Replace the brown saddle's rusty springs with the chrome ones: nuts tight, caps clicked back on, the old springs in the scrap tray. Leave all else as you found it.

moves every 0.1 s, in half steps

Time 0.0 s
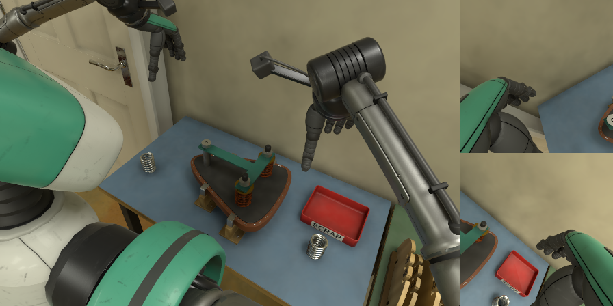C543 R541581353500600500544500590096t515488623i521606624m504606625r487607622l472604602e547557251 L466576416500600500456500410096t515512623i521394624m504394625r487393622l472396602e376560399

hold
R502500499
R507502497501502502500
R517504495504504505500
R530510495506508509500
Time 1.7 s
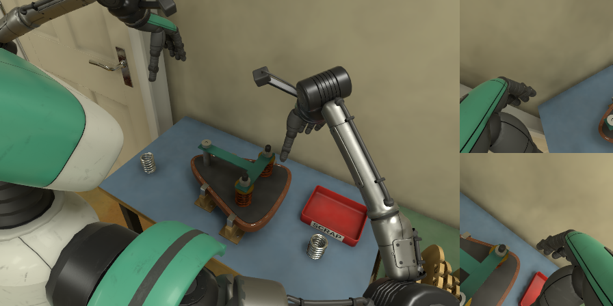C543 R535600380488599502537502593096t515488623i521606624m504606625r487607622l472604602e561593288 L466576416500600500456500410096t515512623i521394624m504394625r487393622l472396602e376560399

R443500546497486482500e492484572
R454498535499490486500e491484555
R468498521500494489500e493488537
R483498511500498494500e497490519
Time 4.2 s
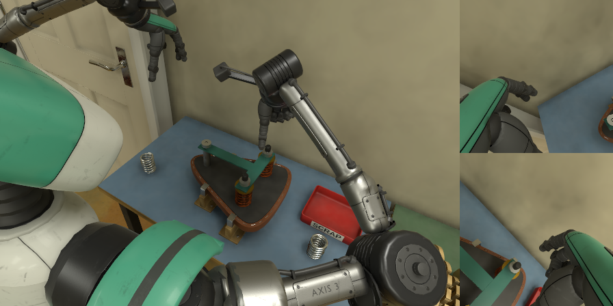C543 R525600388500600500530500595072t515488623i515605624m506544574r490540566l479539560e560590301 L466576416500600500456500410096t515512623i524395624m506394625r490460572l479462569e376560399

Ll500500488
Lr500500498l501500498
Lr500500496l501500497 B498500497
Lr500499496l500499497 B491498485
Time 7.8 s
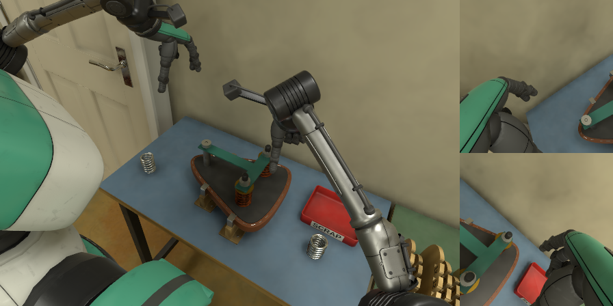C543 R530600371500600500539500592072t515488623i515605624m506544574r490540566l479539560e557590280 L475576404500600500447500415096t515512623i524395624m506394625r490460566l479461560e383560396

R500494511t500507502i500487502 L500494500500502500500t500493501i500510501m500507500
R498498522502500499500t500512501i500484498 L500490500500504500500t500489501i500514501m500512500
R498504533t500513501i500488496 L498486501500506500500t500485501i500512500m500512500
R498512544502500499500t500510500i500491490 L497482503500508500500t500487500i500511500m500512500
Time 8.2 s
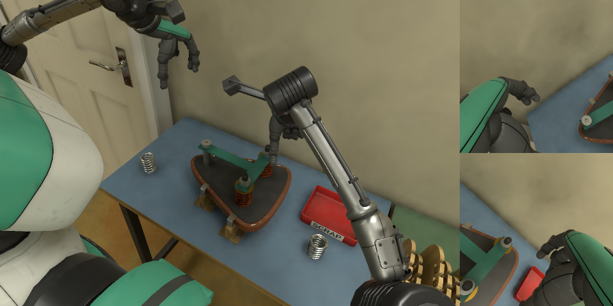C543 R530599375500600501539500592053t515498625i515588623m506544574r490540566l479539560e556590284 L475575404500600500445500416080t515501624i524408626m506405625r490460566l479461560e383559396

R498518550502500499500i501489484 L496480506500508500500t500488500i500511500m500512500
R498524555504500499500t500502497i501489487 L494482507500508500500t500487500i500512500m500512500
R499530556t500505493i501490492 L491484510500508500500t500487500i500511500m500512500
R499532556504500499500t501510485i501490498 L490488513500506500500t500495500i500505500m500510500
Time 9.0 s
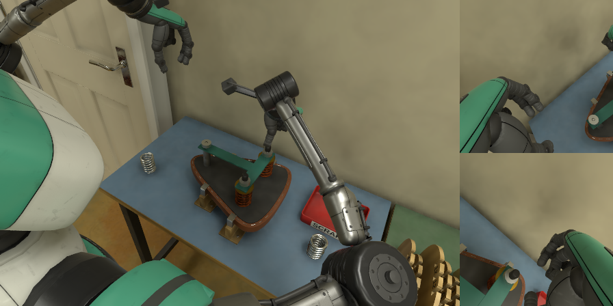C543 R530612397501600504539496592022t516519607i517568608m506544574r490540566l479539560e551595299 L472570408500600500436500423040t515481624i524427625m506425625r490460566l478461560e380561396

R500532522t500502499i500497499l500500499 L492508512500506500500t500495499i500502499m500503499
R498524512t501509497i502488495m500500497r500501498l500500498 L495510509500506500500t500502500i500497500m500499500
R500516506t500499500i500499500m500500499r500501500l500501500 L496512506500506500500i500498500
Rt500502500i499503501m500500501 L496510501500504500500
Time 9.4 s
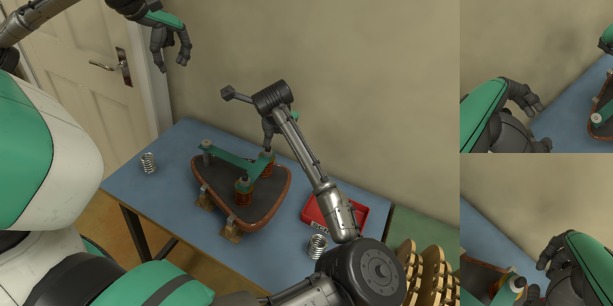C543 R530617401502600504539495592010t517527605i519561605m506544573r490540565l479539559e550597301 L470572410500600500433500426038t515479624i524426625m506426625r490460566l478461559e377563396

R500502500t500500501m500500502l500500501 L498508501500504500500
R499500498
hold
hold
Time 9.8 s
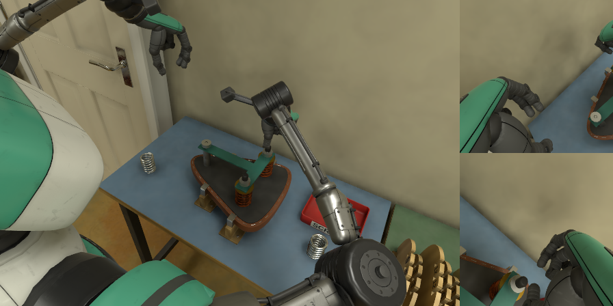C543 R530618401502600504539495592013t517527606i517567608m506544574r490541566l479539560e550598300 L470573410500600500431500427040t515480624i524426625m506425625r490460566l478461559e377564396

hold
hold
hold
L499498498
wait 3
R499504498
R497514499502500499500
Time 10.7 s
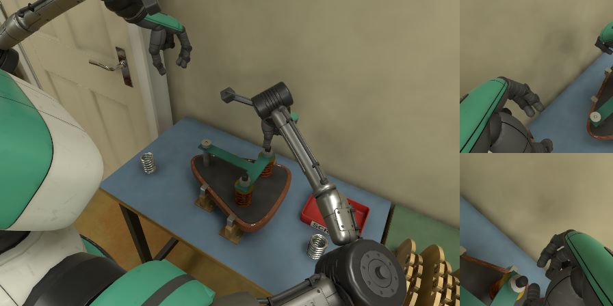C543 R530618400502600505539495592013t517527606i517567608m506544574r490541566l479539560e550598300 L470573410500600500432500427040t515480624i524426625m506425625r490460566l478461559e377563396

R497532499e503508490
R499546498
R500544500
R500534500
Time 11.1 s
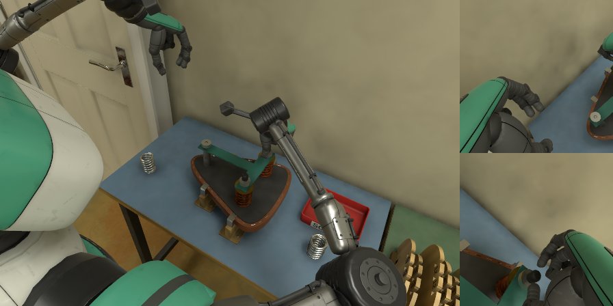C543 R529627401502600505539494592013t517527606i517567608m506544574r490541566l479539560e550601298 L470573410500600500432500427040t515480624i524426625m506425625r490460566l478461559e377563396

R500516500
R499506498
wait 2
Rt500502500i500497500
Rt501505500i501495500
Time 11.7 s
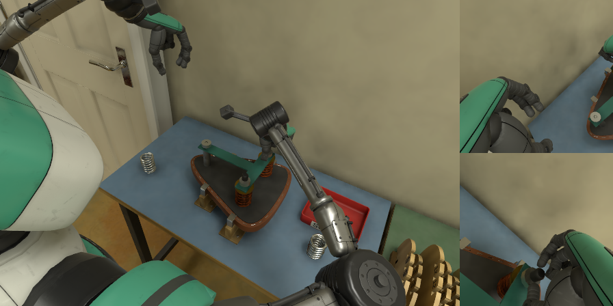C543 R529628400502600505538494592013t517527606i517567608m506544574r490541566l479539560e550602298 L470573410500600500432500427040t515480624i524426625m506425625r490460566l478461559e377563396

hold
Ri500495500
Ri500495500
Rt500501500i501495500
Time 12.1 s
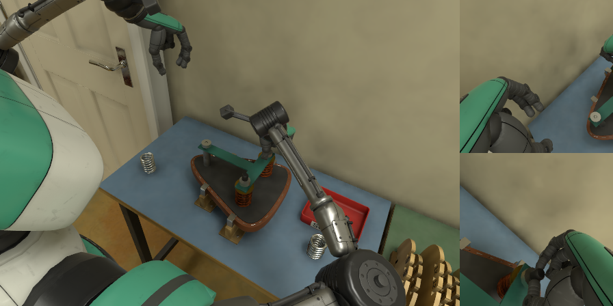C543 R529628400502600505539494592005t518532606i518561608m506544574r490541566l479539560e550602298 L470573410500600500432500427040t515480624i524426625m506425625r490460566l478461559e377563396

Rt500502500i500499500
Rt500502499i501496498
Rt501510494i502488493m500500497r500500497l500500498
Rt502518489i504481487l501500497
Rt502520488i504480486m500500497
R499496498t502520489i504480487m500500497r500500497l501501497
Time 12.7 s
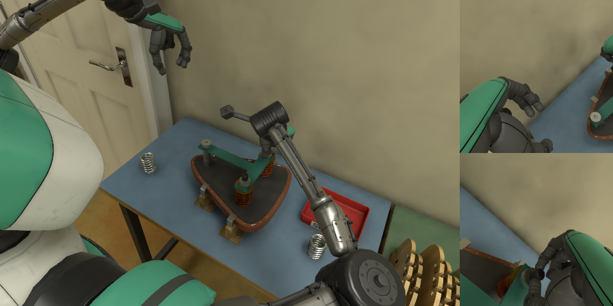C543 R529628401502600505538494592003t518534605i518559608m506544572r490541563l479539557e550602298 L470573410500600500432500427040t515480624i524426625m506425625r490460566l478461559e377563396

R499494498t502515492i503484490m500500497
R500492500t501511495i502487493m500500497r500500497l500500498
R498490501t501512493i502485491m500500497r499500497l500500498
R497486499t502515492i503484490m500500497l500500498
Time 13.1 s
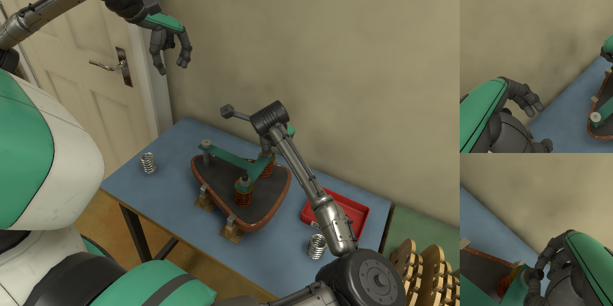C543 R530628400502600505539495592003t518534606i519559609m506544568r490541560l479540555e550601298 L470573410500600500432500427040t515480624i524426625m506425625r490460566l478461559e377563396

R499484498t502517490i503482488m500500497r500501497l500501498
R497484499t502519488i503480485m500500497r500501497l500501498
R499482498t503521486i505479484m500500497l500501498
R499480498m500501498r500501498
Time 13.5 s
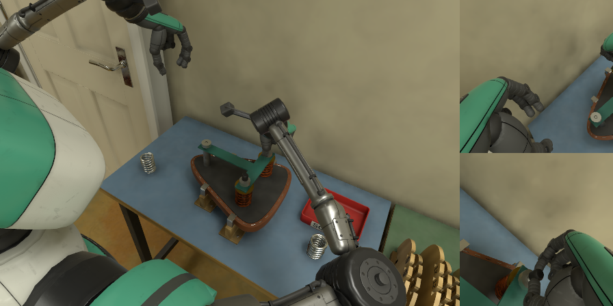C543 R530626401503600506539494592002t519534606i518559609m506544564r490541557l478541552e550601298 L470573410500600500432500427040t515480624i524426625m506425625r490460566l478461559e377563396

R499494498t501519488i504481486l500501499
Rt500515491i504484489m500501499r500501499l500501499
R501500502t500511494i503488492m500501498r499501499l500501499
Rt499509495i502489493m500501499
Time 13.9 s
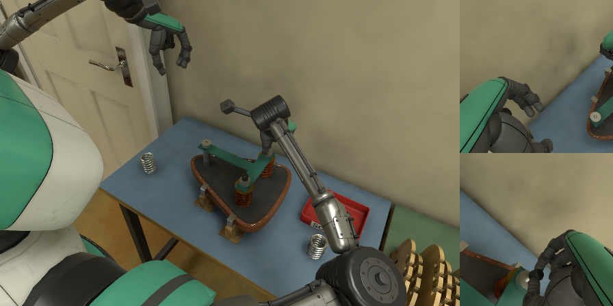C543 R530625400502600505539494592003t519534606i518559609m506545563r490542556l478542551e550600298 L470573410500600500432500427040t515480624i524426625m506425625r490460566l478461559e377563396

hold
Rr500501500
hold
R500492500t500507497i502491495
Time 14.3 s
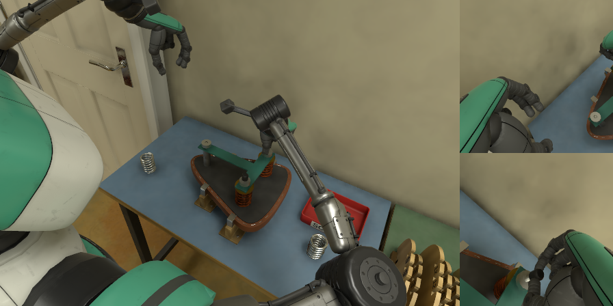C543 R530625400502600505539494592004t518534606i518559609m506546562r490543555l478542550e550600298 L470573410500600500432500427040t515480624i524426625m506425625r490460566l478461559e377563396

R499478498t500506497i502492495
R503470492500502500500t500504498i502494496
R511474479500504500500i501494496
R524490458501506502500t500503498i501495497
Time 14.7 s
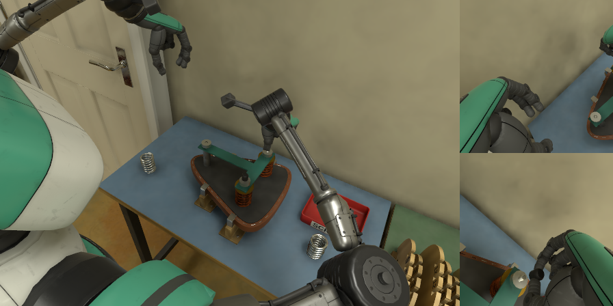C543 R530620399503600505540494592004t518533606i519559608m506546562r490543556l478542550e551599298 L470573410500600500432500427040t515480624i524426625m506425625r490460566l478461559e377563396

R540508437500508500500t500503499m500499501l500500501
R551522422500510500500t500502499i501495498r500500501e525500415
R555530416500512500500m500499502l501499501e521496406
R553536415498512501500r500499501
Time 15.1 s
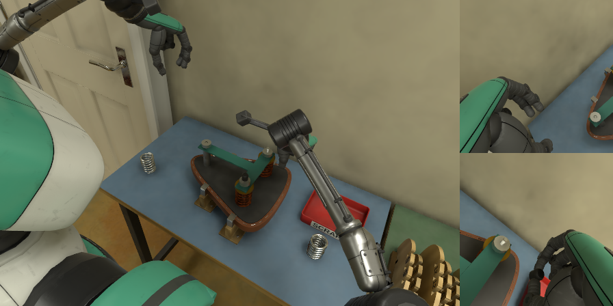C543 R540624384503600506546494588003t518533606i519559608m506545563r490543556l478542551e556599281 L470573410500600500431500427040t515480624i524426625m506425625r490460566l478461559e377564396

R551540418498512501500
R551544418500512500500
R553546417499512498500
R552550419499512498500
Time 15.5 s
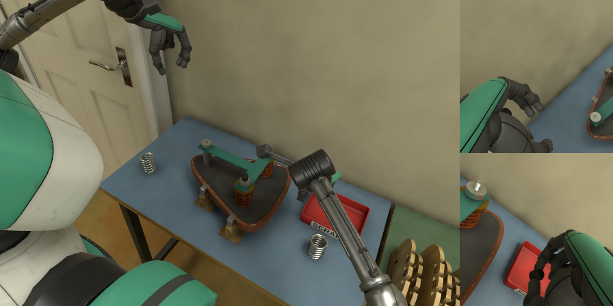C543 R551633366503600505554494584003t518533606i519559608m506544564r490542557l478541552e556597260 L470573410500600500431500427040t515480624i524426625m506425625r490460566l478461559e377563396

R550552420500510500500
R549556423500512500500
R548558425498512501500
R545564429497512499500
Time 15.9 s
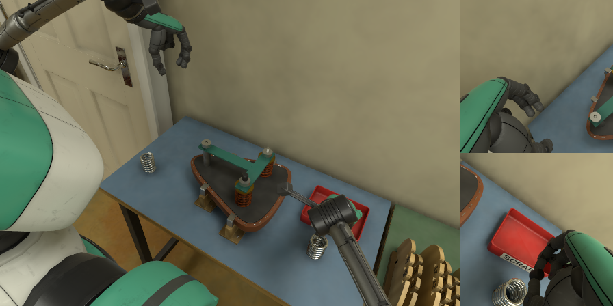C543 R560644352503600505560494580003t518533606i519559608m506544564r490542557l478541552e552591243 L470573410500600500431500427040t515480624i524426625m506425625r490460566l478461559e377563396

R544570431499512498500
R538576438500512500500
R532578449500510500500
R521572466499508498500
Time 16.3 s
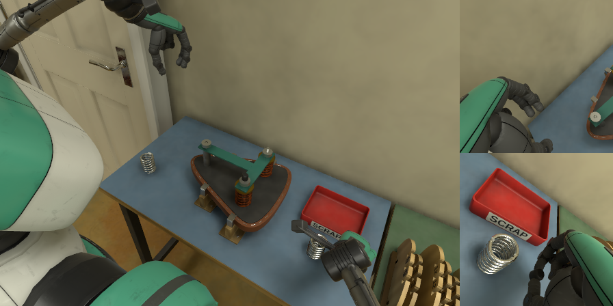C543 R569661337503600504567495574003t518533606i519559608m506544564r490542557l478541552e549587236 L470573410500600500432500427040t515480624i524426625m506425625r490460566l478461559e377563396

R511558485499506498500
R501542497
R500528500
R499516498
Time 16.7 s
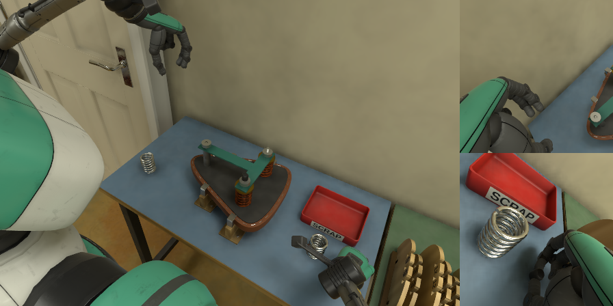C543 R571671336504600504569495572003t518533606i519559608m506544564r490542557l478541552e550590237 L470573410500600500432500427040t515480624i524426625m506425625r490460566l478461559e377563396

hold
R500502500
hold
hold
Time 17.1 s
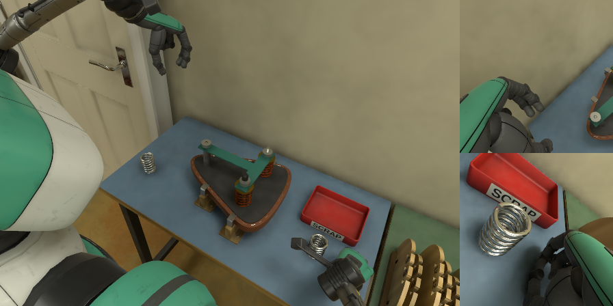C543 R571672335504600504569494572003t518533606i519559608m506544564r490542557l478541552e550590238 L470573410500600500432500427040t515480624i524426625m506425625r490460566l478461559e377563396

Rt500501500i500498499l500500501
Rt500501500i500499500l500500501
Rt500499500i500501500l500500499
Rt500498500i500502500l500500499
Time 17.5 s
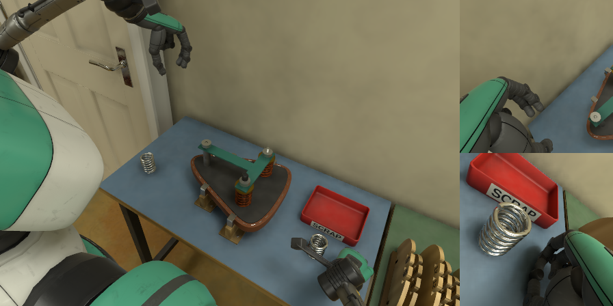C543 R571672335504600504569494572004t518533607i519560609m506544564r490542557l478541552e550590238 L470573410500600500432500427040t515480624i524426625m506425625r490460566l478461559e377563396

Rt500497499i500502499
Rt500497500i500503500
Rt499494500i499506499m500499504r500498502l501499503
Rt499497500m500500506r500497504
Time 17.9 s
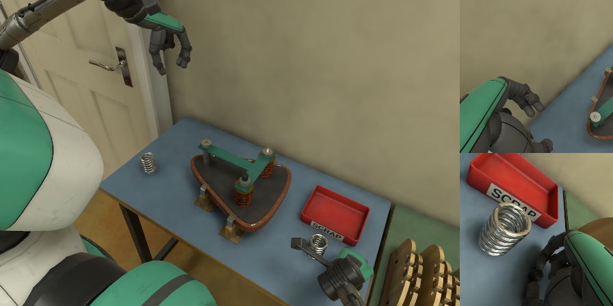C543 R571672335504600504569494572010t518529606i518564608m506544565r490542557l478541552e550590238 L470573410500600500432500427040t515480624i524426625m506425625r490460566l478461559e377563396

Rm500500506r500499506l501498504
Rm500500506r500500505l500499504
R498490501r500500503
R498472501m500500503r500500502l500500503
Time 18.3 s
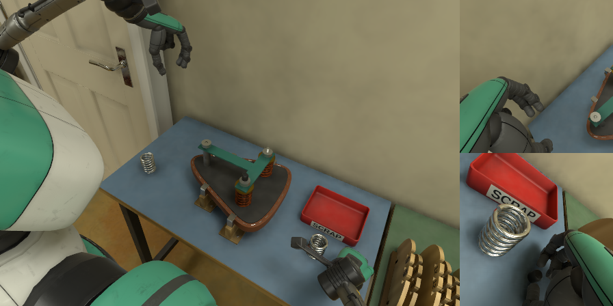C543 R571671336504600504569495572013t517527606i518567608m506544572r490540563l478539557e550590237 L470573410500600500432500427040t515480624i524426625m506425625r490460566l478461559e377563396

R496450501500498500500r500500502
R490432506501496502500m500500501r500500502
R477420518500492500500r500500502l501500501
R455416533500488500500l501500501
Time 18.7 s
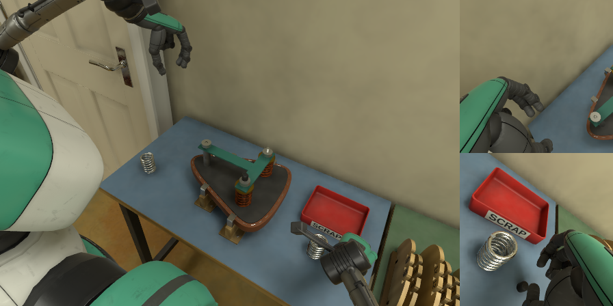C543 R567656338504600504566494575013t517527606i518567608m506544574r490540566l479539559e549586235 L470573410500600500432500427040t515480624i524426625m506425625r490460566l478461559e377563396

R438420544501486502500
R427424550501484502500
R424430553498484501500
R422434554498484501500
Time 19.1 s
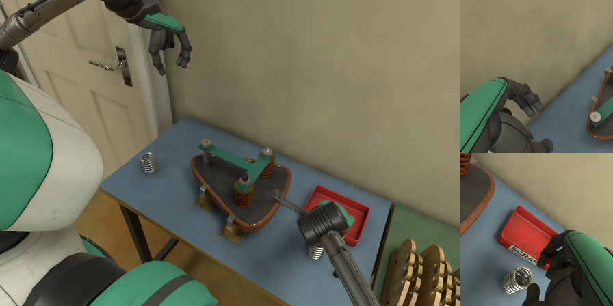C543 R554642347503600505558494581013t517527606i518567608m506544574r490540566l479539559e551589240 L470573410500600500432500427040t515480624i524426625m506425625r490460566l478461559e377563396

R421436555501484502500e522526562
R419438556501484502500e522522573
R417442556500484500500
R415446557500484500500
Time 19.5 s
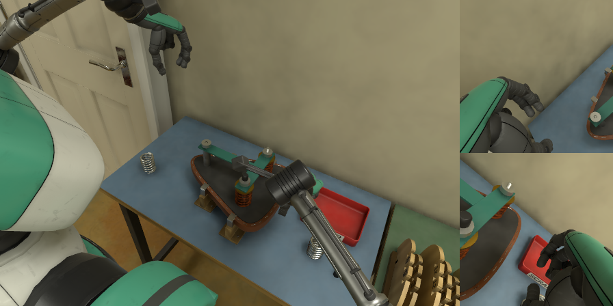C543 R535628359503600505547494588013t517527606i518567608m506544574r490540566l479539559e556594255 L470573410500600501432500427040t515480624i524426625m506425625r490460566l478461559e377564396

R414450560501484502500
R414452560501486502500
R422464554500486500500
R434480545500488500500
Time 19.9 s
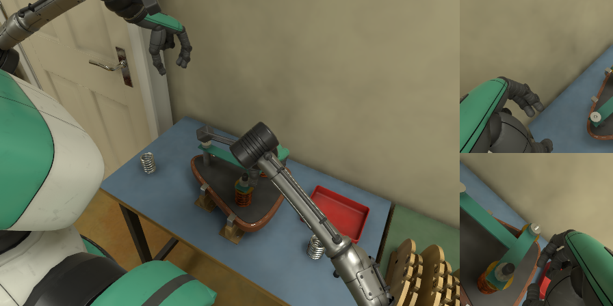C543 R518619371502600505537494593013t517527606i518567608m506544574r490540566l479539559e556598277 L470573410500600500432500427040t515480624i524426625m506425625r490460566l478461559e377564396

R454504531501492502500
R478532515e495510515
R493546503500498500500e499512492
R499542498
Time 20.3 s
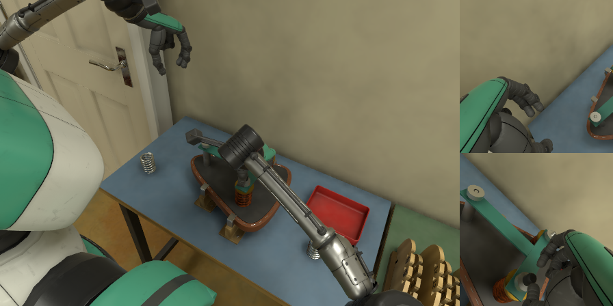C543 R513626374502600505535495594013t517527606i518567608m506544574r490540566l479539559e555601283 L470573410500600500431500427040t515480624i524426625m506425625r490460566l478461559e377563396

R500528500
R500516500
hold
hold
hold
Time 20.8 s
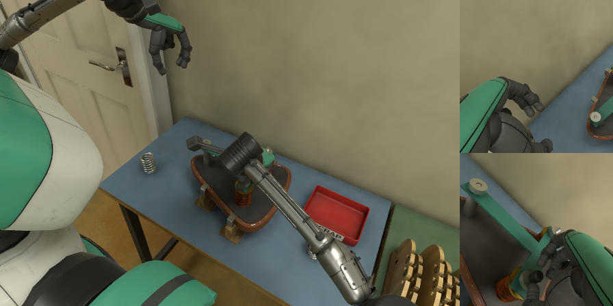C543 R513628374502600505535495594013t517527606i518567608m506544574r490540566l479539559e555602282 L470573410500600500432500427040t515480624i524426625m506425625r490460566l478461559e377563396

R498498494
R495498493
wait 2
R499500498
hold
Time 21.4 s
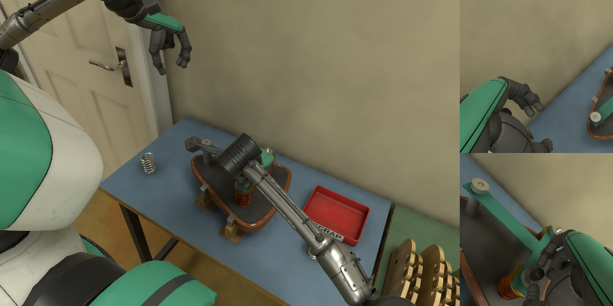C543 R513628373502600505535495594013t517527606i518567608m506544574r490540566l479539559e555602282 L470573410500600500432500427040t515480624i524426625m506425625r490460566l478461559e377563396

Rt500503500i500497500
Rt500505500i500495500
hold
Ri500495500
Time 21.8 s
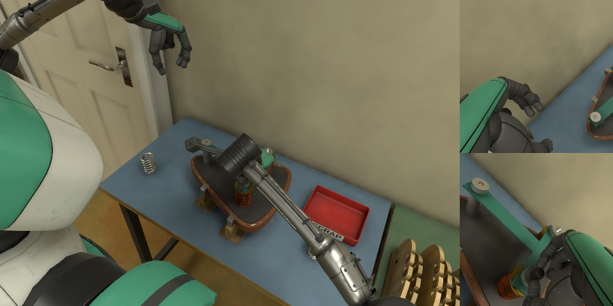C543 R513628373502600505535495594008t517531606i518564608m506544574r490540566l479539559e555602282 L470573410500600500432500427040t515480624i524426625m506425625r490460566l478461559e377563396

Ri501495500
Rt500501500i500501500
Rt500502500i500501499
Rt500503500i500501499
Rt500503500
Rt500503500
Rt500501499i500497499
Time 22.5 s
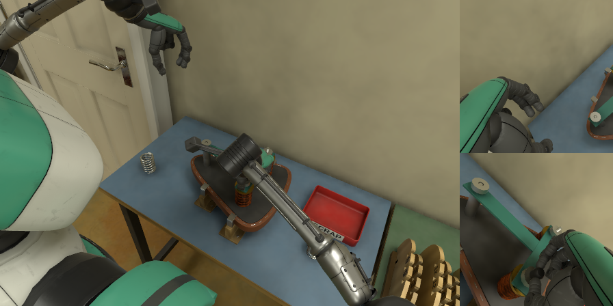C543 R513628373502600505535495594003t517535606i518563608m506544574r490540566l479539559e555602282 L470573410500600500432500427040t515480624i524426625m506425625r490460566l478461559e377563396

Rt501510494i502489494m500500498r500500497l500500498
Rt503517489i504482489m500500497
Rt503520488i504480488m500500497r500500497l501500497
Rt503520488m500500497r500500497l501501497
R500496500m500500497r500500497
R498494501m500500497r500500497l500500498
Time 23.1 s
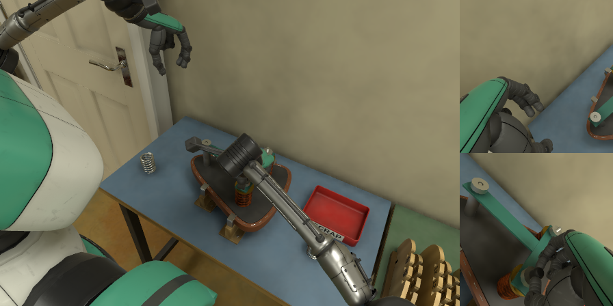C543 R513628373502600505535495594002t518536606i519562608m506544570r490540562l479540555e555602282 L470573410500600500432500427040t515480624i524426625m506425625r490460566l478461559e377563396

R498492501i504480487m500500497r500500497l500500498
R498488501
R498486501t503520486m500500497r500501497l500501498
R499484498
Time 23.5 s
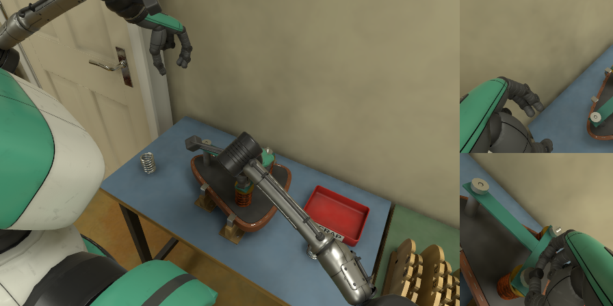C543 R513628373502600505535495594001t518536607i518561608m506544566r490540559l479540553e555602282 L470573410500600500432500427040t515480624i524426625m506425625r490460566l478461559e377563396

R499482498m500500497l500501498
R497480499t503522485i505479485m500501498r500501499
R497492499
R500496500
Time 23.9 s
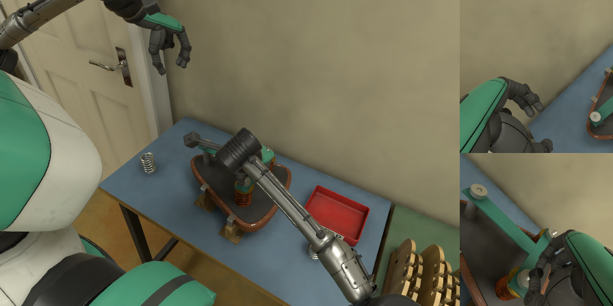C543 R513625373502600506535494594001t519536606i518561608m506544564r490541557l478541551e555601283 L470573410500600501431500427040t515480624i524426625m506425625r490460566l478461559e377563396

Rm500501499r499501499l500501499
R500500500
hold
hold
R500486500500502500500t501518489i504482488r500501499
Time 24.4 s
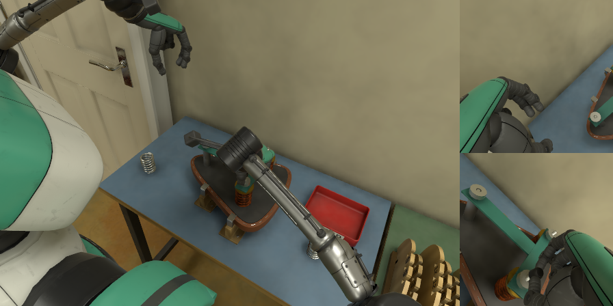C543 R513625373502600505535494594002t519536606i518561608m506546563r490542556l478542551e555601283 L470573410500600500432500427040t515480624i524426625m506425625r490460566l478461559e377563396

R503474497500504500500t500515492i503484491
R513480484500512500500t500512493i503486492
R525496471500520500500t500511494i502488493
R535514458500528500500t501510494i499489493
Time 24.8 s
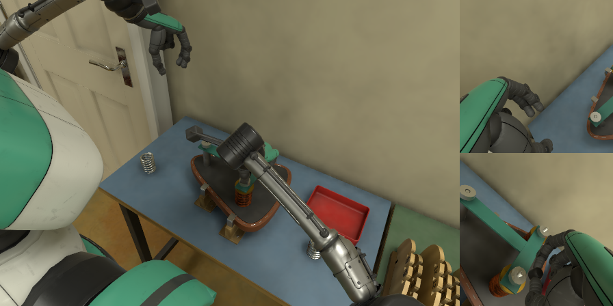C543 R515622370502600505542494590002t517536607i520561609m506546563r490543555l478542550e556599281 L470573410500600500432500427040t515480624i524426625m506425625r490460566l478461559e377563396

R545528450500534500500t501509495i499490494
R548538447499538498500i500491495
R547542449499538498500t501508496
R543544451497538499500e501496454
